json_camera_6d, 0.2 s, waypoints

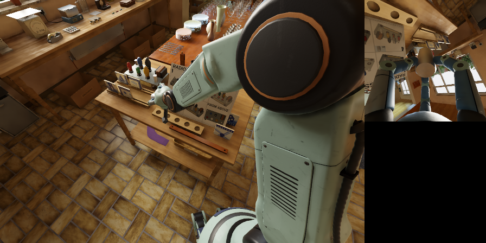R -111 -112 689, -42 -16 90, -74 -51 -44, 37, tips 0 -26 145, 23 13 146, -23 14 146. Base. Camera 769, 0 -59 -81
{"arm": {"position": [-0.111, -0.112, 0.689], "rotation": [-0.526, 0.846, -0.092, -0.742, -0.509, -0.436], "gripper": 0.037, "thumb": [0.000, -0.026, 0.145], "index": [0.023, 0.013, 0.146], "middle": [-0.023, 0.014, 0.146]}, "base": [0.000, 0.000, 0.000]}

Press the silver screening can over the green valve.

{"arm": {"position": [-0.111, -0.112, 0.689], "rotation": [-0.526, 0.846, -0.092, -0.742, -0.509, -0.436], "gripper": 0.022, "thumb": [0.000, -0.011, 0.139], "index": [0.002, 0.003, 0.137], "middle": [-0.001, 0.005, 0.136]}, "base": [0.014, 0.031, -0.030]}
